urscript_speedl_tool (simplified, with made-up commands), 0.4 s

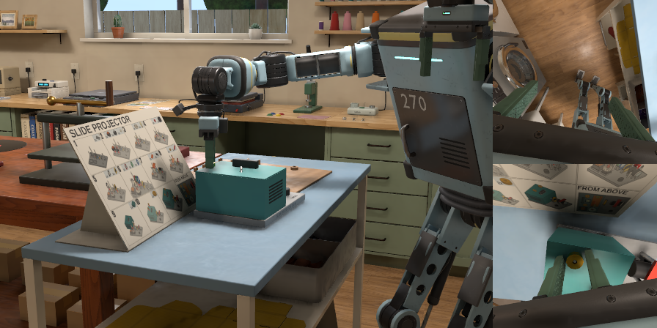R -93 340 1556, -1 100 -1, 3 1 100, 32. L 382 83 1167, 0 100 0, -56 0 83, 110. Base. Camera 1282, 0 22 98, 100 0 0

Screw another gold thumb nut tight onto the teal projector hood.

right: speedl(in_tool([0.000, 0.000, 0.000, 0.01, -0.02, -1.84]), a=5)
right: rq_move(181)
left: speedl(in_tool([0.000, 0.000, 0.000, 0.00, 0.00, 0.00]), a=5)
left: rq_move(0)
set_base([0.000, 0.000, 0.000])
